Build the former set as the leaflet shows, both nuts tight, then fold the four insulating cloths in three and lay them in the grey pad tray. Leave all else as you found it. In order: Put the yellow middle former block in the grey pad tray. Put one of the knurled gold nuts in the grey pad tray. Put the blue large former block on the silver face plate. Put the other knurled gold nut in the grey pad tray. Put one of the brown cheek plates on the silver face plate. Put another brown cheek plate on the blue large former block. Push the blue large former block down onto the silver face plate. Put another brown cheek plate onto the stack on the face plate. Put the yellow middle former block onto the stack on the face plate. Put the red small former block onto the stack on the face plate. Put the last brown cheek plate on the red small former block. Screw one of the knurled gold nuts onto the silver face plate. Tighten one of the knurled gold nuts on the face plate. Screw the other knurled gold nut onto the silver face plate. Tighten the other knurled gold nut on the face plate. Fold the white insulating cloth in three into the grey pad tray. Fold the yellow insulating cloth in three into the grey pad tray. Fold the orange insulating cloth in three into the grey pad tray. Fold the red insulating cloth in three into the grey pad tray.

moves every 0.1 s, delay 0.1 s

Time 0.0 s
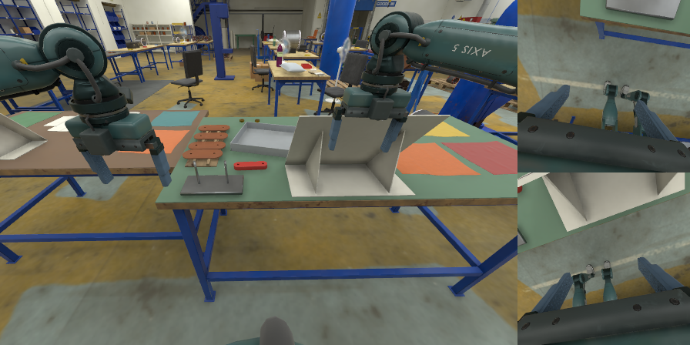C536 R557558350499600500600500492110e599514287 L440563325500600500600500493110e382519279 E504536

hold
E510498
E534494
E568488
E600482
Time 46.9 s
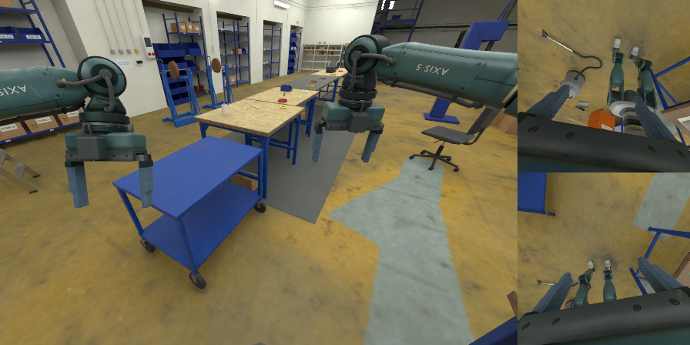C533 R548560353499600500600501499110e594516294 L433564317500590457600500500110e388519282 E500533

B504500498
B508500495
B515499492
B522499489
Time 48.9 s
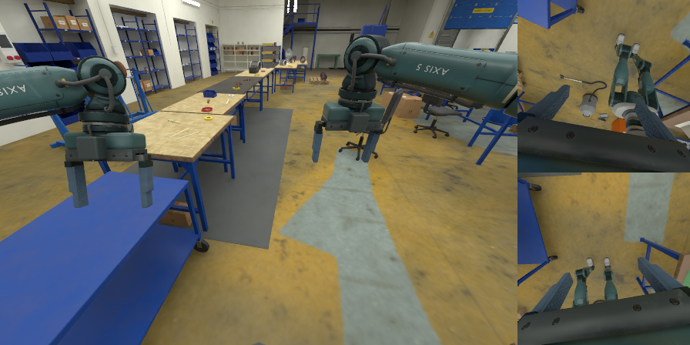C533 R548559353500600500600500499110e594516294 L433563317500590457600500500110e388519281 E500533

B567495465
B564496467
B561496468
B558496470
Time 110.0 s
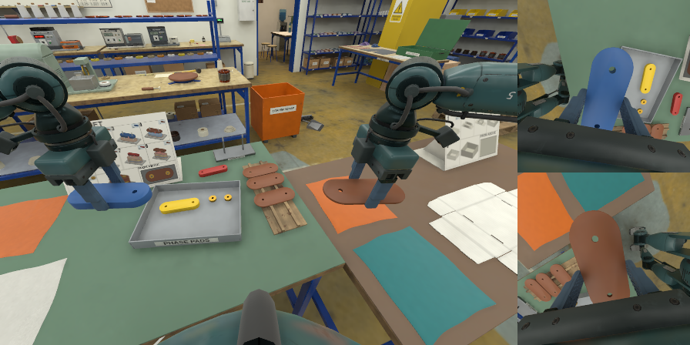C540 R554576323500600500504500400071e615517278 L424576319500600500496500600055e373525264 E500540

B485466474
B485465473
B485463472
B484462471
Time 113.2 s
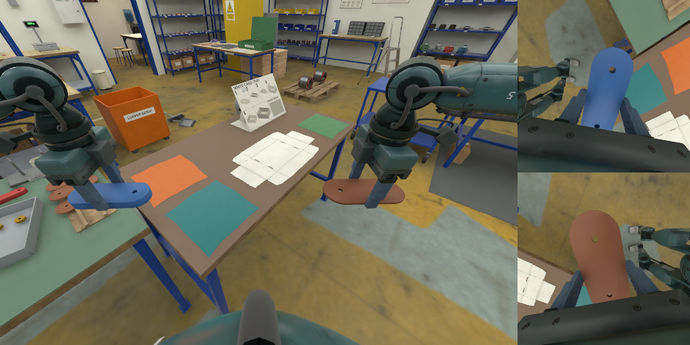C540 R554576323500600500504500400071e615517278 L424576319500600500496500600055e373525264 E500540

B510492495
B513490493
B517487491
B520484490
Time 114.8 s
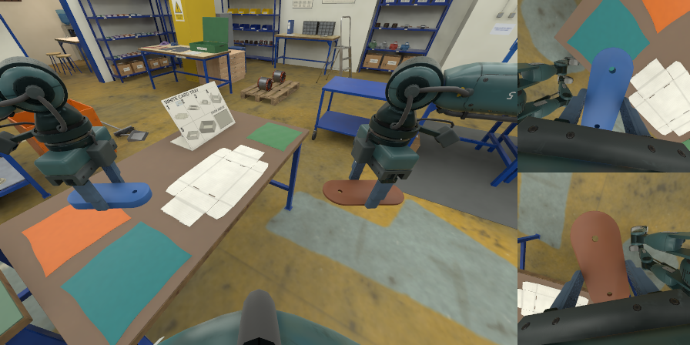C540 R554576323500600500504500400071e615517278 L424576319500600500496500600055e373525264 E500540

B549461475
B550461475
B550461475
B551460475
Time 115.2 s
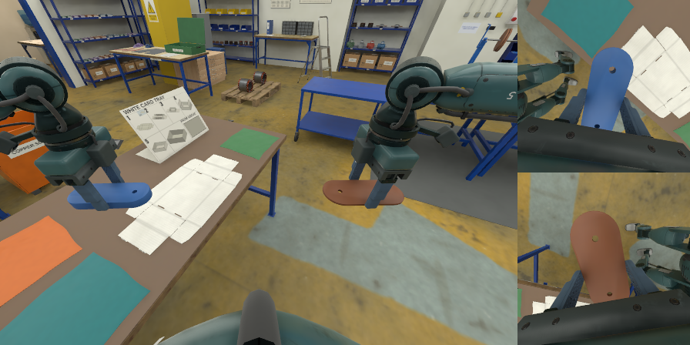C540 R554576323500600500504500400071e618517280 L424576319500600500496500600055e375525268 E500540

B551460475
B551459474
B550460474
B551460474
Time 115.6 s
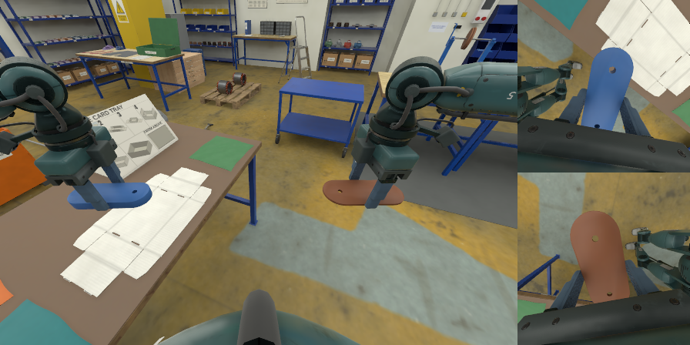C540 R554576323500600500504500400071e618517279 L424576319500600500496500600055e376525268 E500540

B550460475
B549461476
B548462476
B547463476
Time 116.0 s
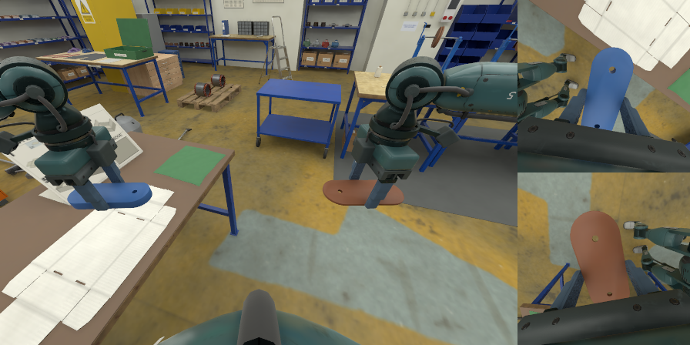C540 R554576323500600500504500400071e615517278 L424576319500600500496500600055e373525264 E500540

B546464477
B543466478
B542467479
B539470480
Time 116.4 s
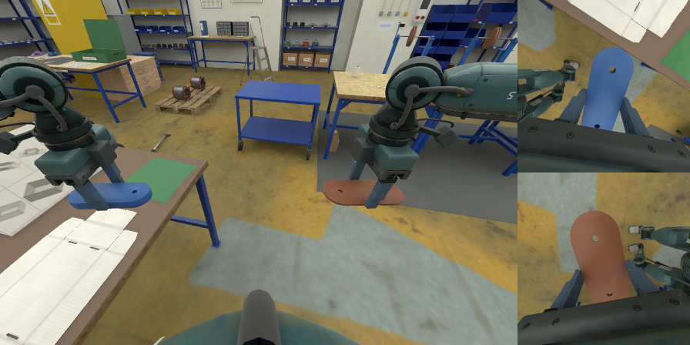C540 R554576323500600500504500400071e615517278 L424576319500600500496500600055e373525264 E500540

B538471481
B535473483
B533475484
B530476485
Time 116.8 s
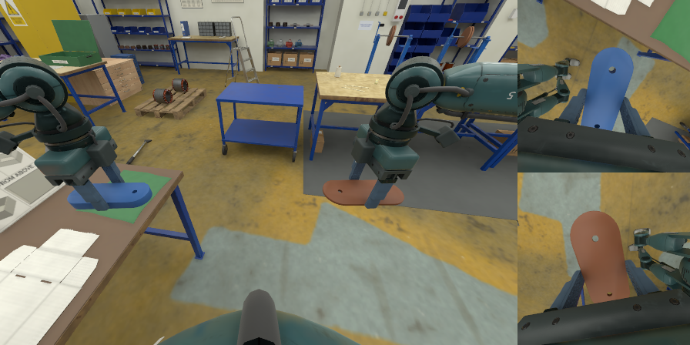C540 R554576323500600500504500400071e615517278 L424576319500600500496500600055e373525264 E500540

B527478486
B524481488
B521484489
B518487491
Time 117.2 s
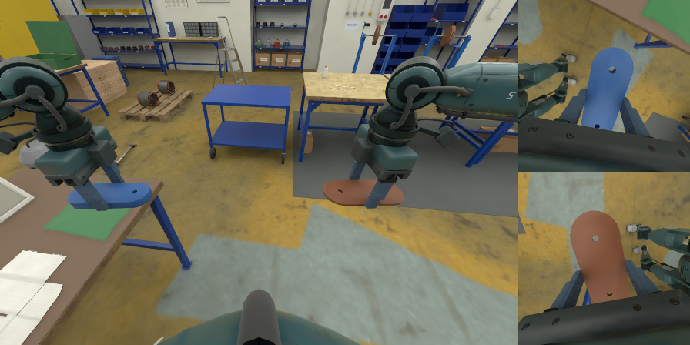C540 R554576323500600500504500400071e615517278 L424576319500600500496500600055e373525264 E500540

B515489493
B512491494
B508494496
B505497498
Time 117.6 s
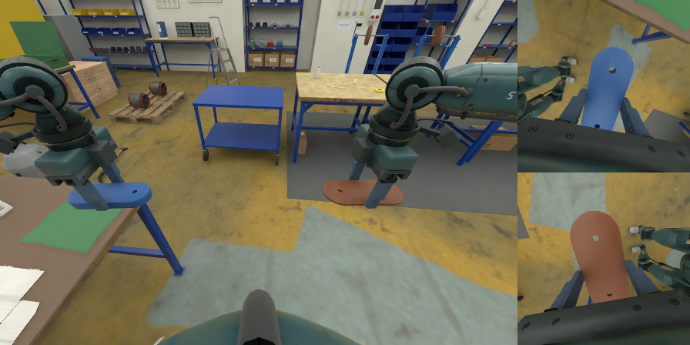C540 R554576323500600500504500400071e615517278 L424576319500600500496500600055e373525264 E500540

hold
B503499501
B508497503
B514496505
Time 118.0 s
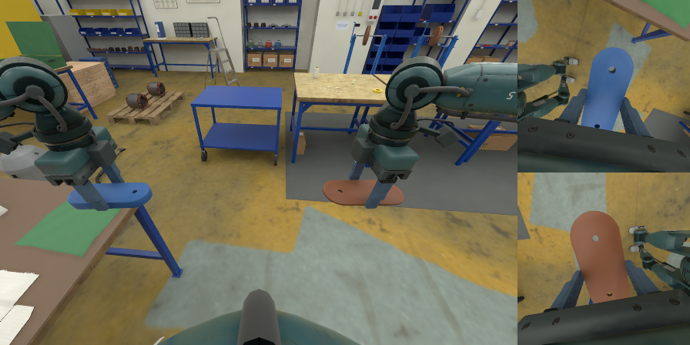C540 R554576323500600500504500400071e615517278 L424576319500600501496499600055e373525264 E500540

B519495507
B524494508
B529492510
B534491512
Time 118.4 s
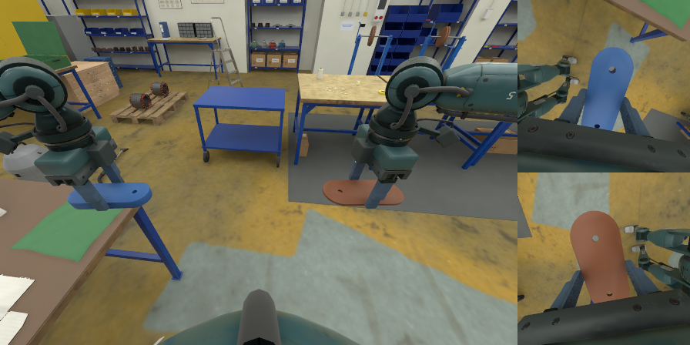C540 R554576323500600500504500400071e615517278 L424576319500600501496499600055e373525264 E500540

B538490514
B542490515
B546489516
B550487518
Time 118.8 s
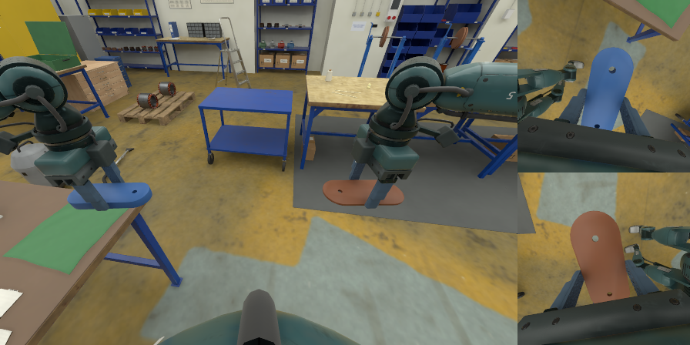C540 R554576323500600500504500400071e615517281 L424576319500600501496499600055e373525266 E500540

B554486519
B557486520
B560485522
B562485523
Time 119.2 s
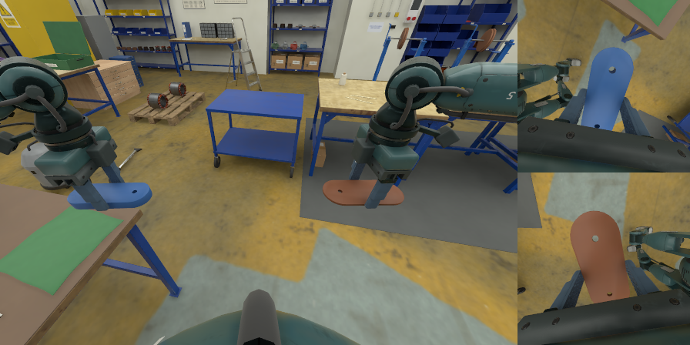C540 R554576323500600500504500400071e615517278 L424576319500600501496499600055e373525264 E500540

B565484523
B567483524
B568483524
B570483525
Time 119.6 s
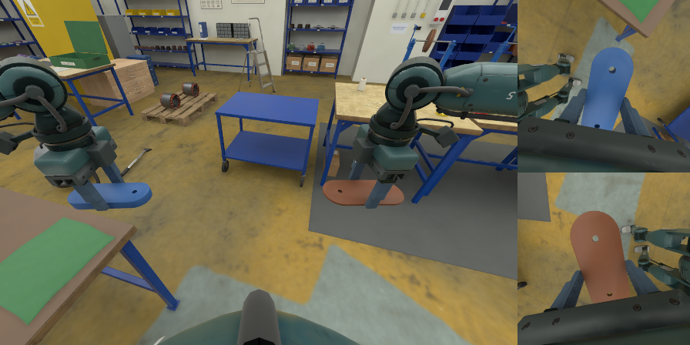C540 R554576323500600500504500400071e616517283 L424576319500600501496499600055e374525266 E500540

B570483525
B570483525
B571483525
B570483525
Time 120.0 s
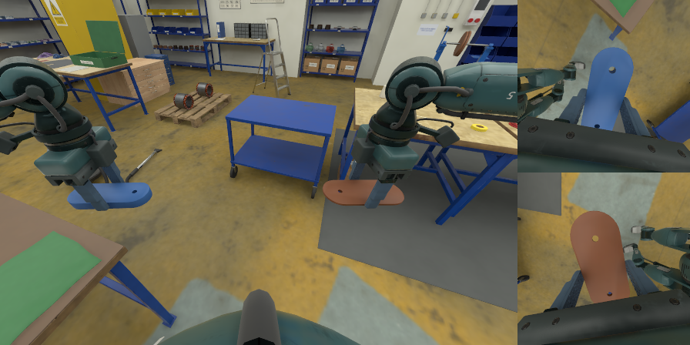C540 R554576323500600500504500400071e615517278 L424576319500600501496499600055e373525264 E500540

B569483525
B568484524
B567484524
B564484523
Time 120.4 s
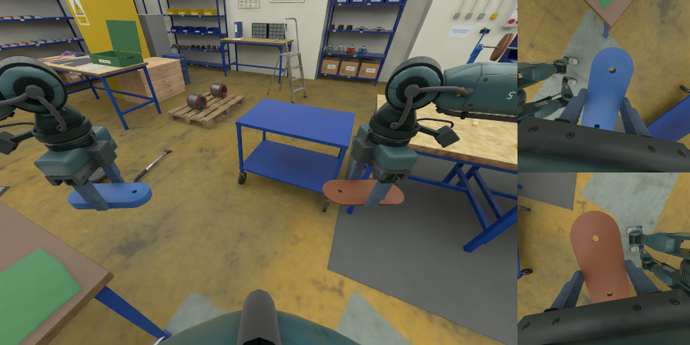C540 R554576323500600500504500400071e615517278 L424576319500600501496499600055e373525264 E500540

B563484523
B560485521
B557486520
B554487519
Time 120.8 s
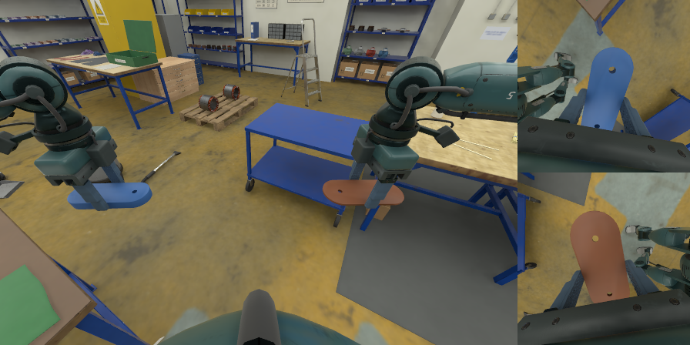C540 R554576323500600500504500400071e615517278 L424576319500600500496500600055e373525264 E500540

B551487519
B546488517
B542489515
B537491513
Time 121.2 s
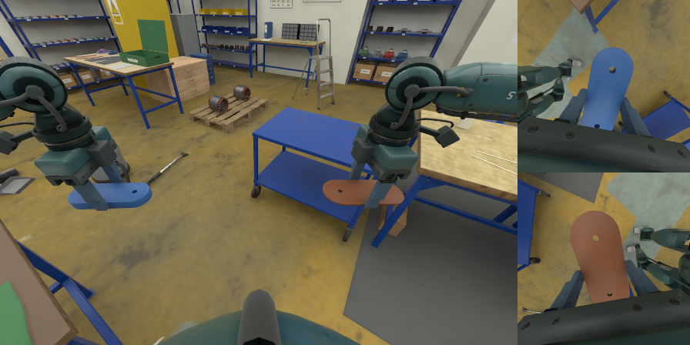C540 R554576323500600500504500400071e615517278 L424576319500600500496500600055e373525264 E500540

B533492512
B529493510
B524493509
B519495507
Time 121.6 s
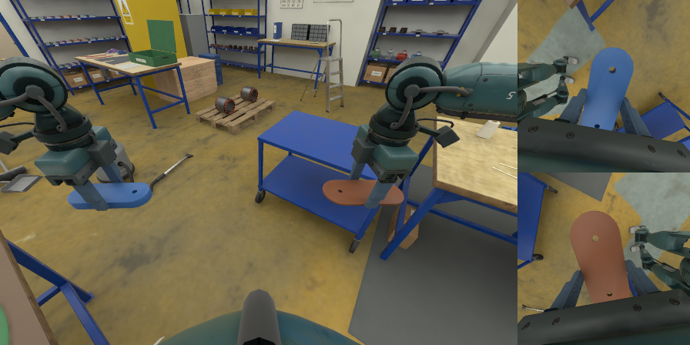C540 R554576323500600500504500400071e615517278 L424576319500600500496500600055e373525264 E500540

B514496505
B509498503
hold
B503500502
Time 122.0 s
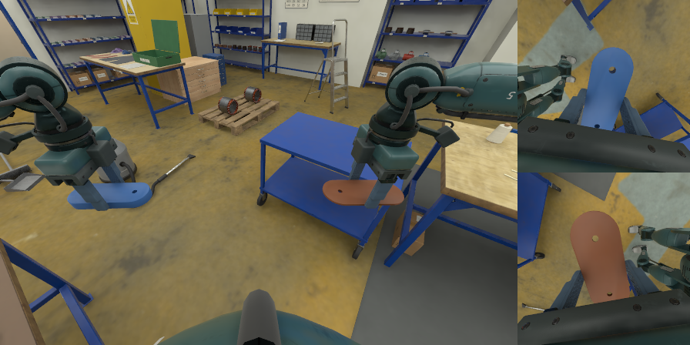C540 R554576323500600500504500400071e615517278 L424576319500600500496500600055e373525264 E500540

B507499505
B513499508
B519499511
B525499515
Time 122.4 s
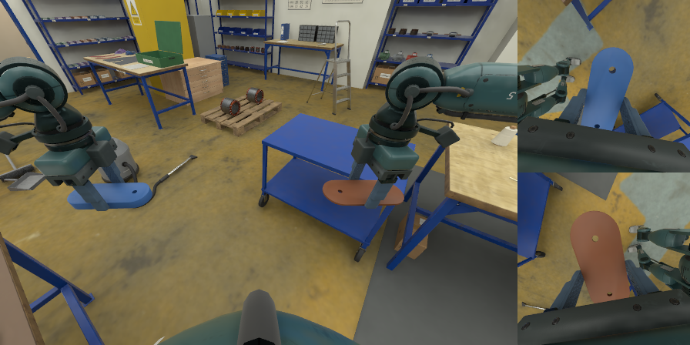C540 R554576323500600500504500400071e615517280 L424576319500600501496499600055e373525265 E500540

B531499519
B536499522
B541499525
B545499528
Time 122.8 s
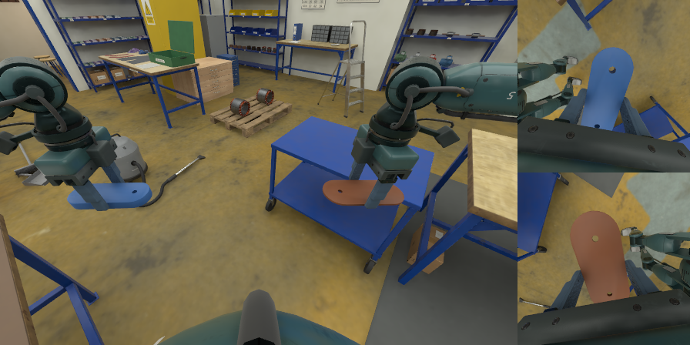C540 R554576323500600500504500400071e615517278 L424576319500600501496499600055e373525264 E500540

B550499531
B553499533
B556499535
B560499538
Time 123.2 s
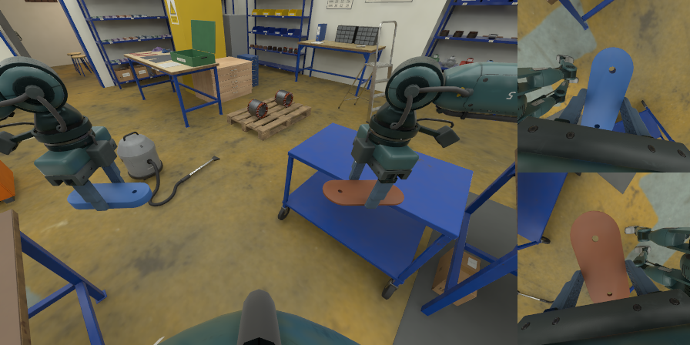C540 R554576323500600500504500400071e615517278 L424576319500600501496499600055e373525264 E500540

B564499540
B566499541
B569499542
B570499543
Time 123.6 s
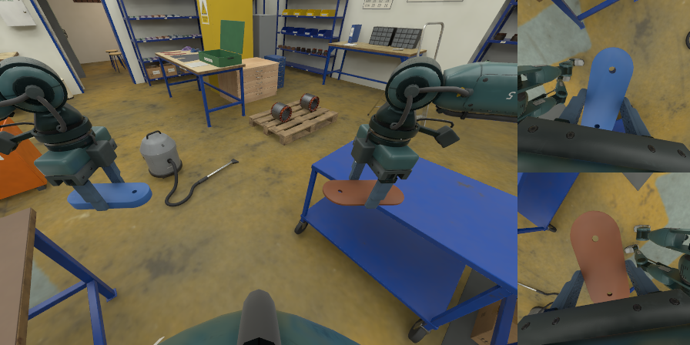C540 R554576323500600500504500400071e615517278 L424576319500600501496499600055e373525264 E500540

B572499545
B572500545
B573500545
B572499544
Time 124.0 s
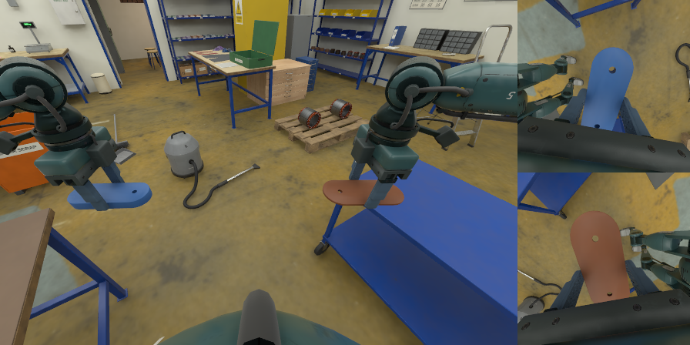C540 R554576323500600500504500400071e615517278 L424576319500600501496499600055e373525264 E500540

B571499544
B570499544
B570499544
B568499542
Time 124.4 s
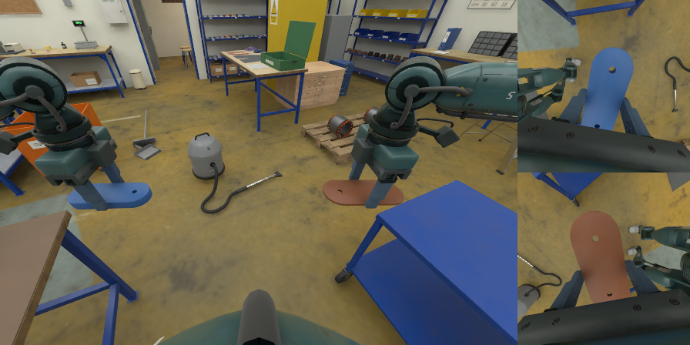C540 R554576323500600500504500400071e615517278 L424576319500600501496499600055e373525264 E500540

B565499540
B562499539
B559499537
B555499534
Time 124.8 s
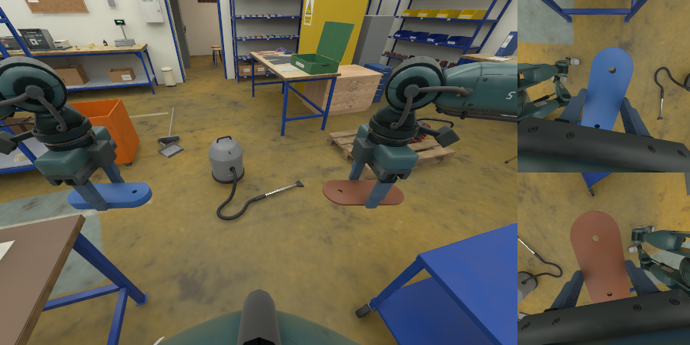C540 R554576323500600500504500400071e615517278 L424576319500600500496500600055e373525264 E500540

B551499531
B547499529
B542499526
B537499523
